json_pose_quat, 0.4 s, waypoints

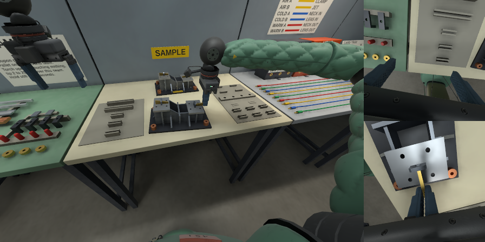R 594 -192 78, 0 0 -100, 100 -5 0, 5. L 572 312 214, 0 0 -100, -4 -100 0, 110. Camera 142 -12 389, 73 -12 -67, -16 -99 0
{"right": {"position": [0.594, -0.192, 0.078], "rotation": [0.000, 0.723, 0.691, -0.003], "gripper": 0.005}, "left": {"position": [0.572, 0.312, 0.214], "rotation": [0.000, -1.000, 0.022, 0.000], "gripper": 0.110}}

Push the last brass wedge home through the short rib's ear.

{"right": {"position": [0.595, -0.166, 0.077], "gripper": 0.000}, "left": {"position": [0.572, 0.312, 0.213]}}
